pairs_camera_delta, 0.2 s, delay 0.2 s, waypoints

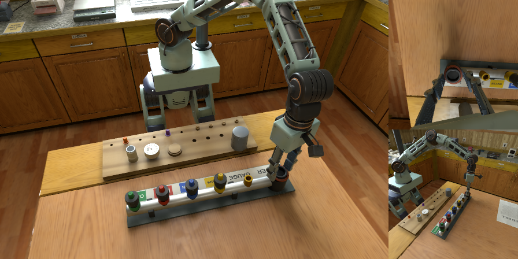R 242 110 740, 2 71 71, -85 38 -36, 52. Base. Camera 694, -2 -70 -71

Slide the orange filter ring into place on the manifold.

position x=+0 y=+3 z=+3 | base forward=+0 left=+0 turn_left=+0.0
